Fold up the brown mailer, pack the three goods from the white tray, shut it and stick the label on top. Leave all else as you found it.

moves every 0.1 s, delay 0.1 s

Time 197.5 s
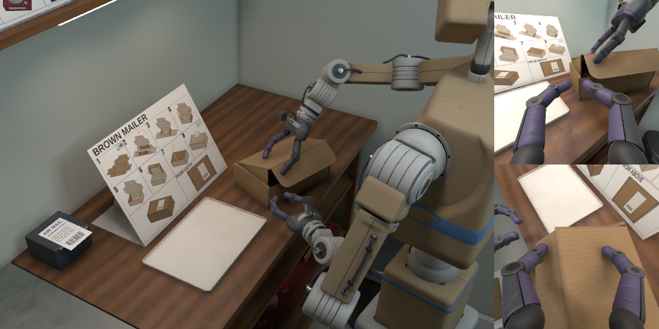C536 R515731578445575464454509589085t500447646i500549647e608675605 L518734541456506590590500544017t500517646i500483646e535709430

R504507498506500503500i500493500 L489487484496506498500
R504508498506500503500t500505500i500496500e506505502 L497494495
R504508499506501503500t500503500i500499500
R504507499506501503500t500501500
R503506499505500502500i500501500
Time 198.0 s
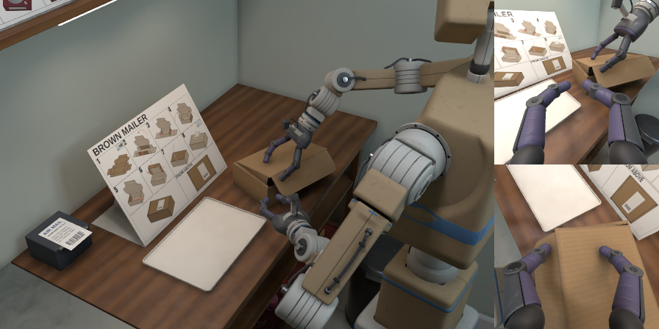C536 R516735577441576472454497589077t500451646i500544647e611678606 L513729533465514593593500536017t500517646i500483646e524698420

R503504499503500502500t500501500
R503502499t500501500i500502500
hold
hold
Ri500501500
hold
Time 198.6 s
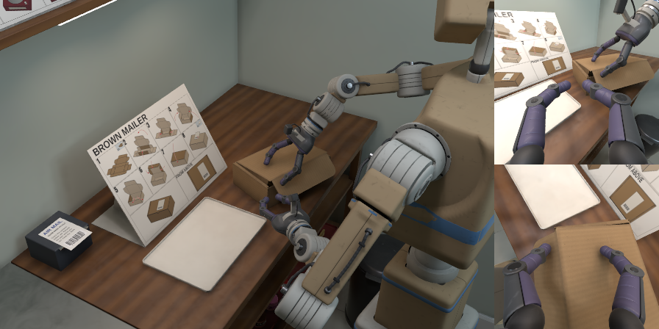C536 R516737577439575476455491589079t500451646i500546647e613680606 L513729533465514593593500536017t500517646i500483646e524699420

Rt500499500 L501499501
Ri500501500
hold
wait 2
R501493500i500502500
R502486500t500499500i500503500
